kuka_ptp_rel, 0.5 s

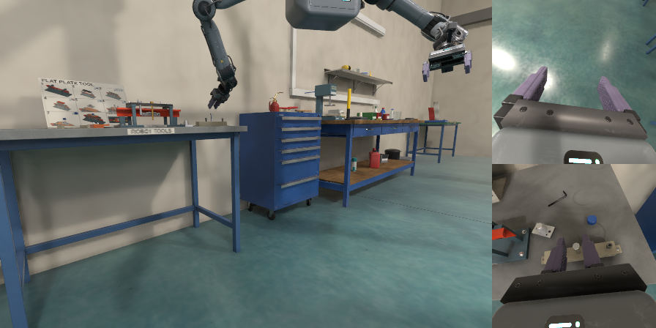R joints -19 73 -96 100 -36 -47 90, -333 -516 980, -70 -41 -59, -50 86 0, 31. L joints 17 57 -53 105 -19 -9 -141, 478 187 1028, 53 -59 -62, -80 -59 -12, 94. Torso joints 653. Base. Camera 1167 -605 869, -97 19 -16, 19 98 -1

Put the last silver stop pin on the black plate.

R: PTP_REL {A1 -0.37, A2 -2.70, A3 -0.05, A4 -4.82, A5 1.58, A6 1.80, A7 -1.60}
